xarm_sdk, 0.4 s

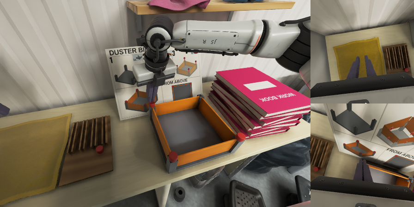R 533 -106 113, 27 5 -96, 18 -98 0, 2. L 534 372 164, 25 1 -97, 2 -100 0, 20. Base. Head -15 42. Camera 150 -22 438, 72 -19 -67, -26 -97 0
right.set_servo_cartesian([533.3, -105.7, 112.7, 179.9, -15.7, 10.6])
right.set_gripper_position(11)
left.set_servo_cartesian([533.9, 372.1, 164.4, -179.9, -14.6, 0.9])
left.set_gripper_position(135)
base.move(0.0, 0.0, 0.0)
head.move(-15.1, 42.0)

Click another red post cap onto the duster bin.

right.set_servo_cartesian([533.1, -105.8, 117.9, 179.9, -15.2, 10.7])
right.set_gripper_position(39)
left.set_servo_cartesian([534.9, 371.9, 164.5, -179.9, -14.6, 0.9])
base.move(-0.1, -0.1, 0.0)
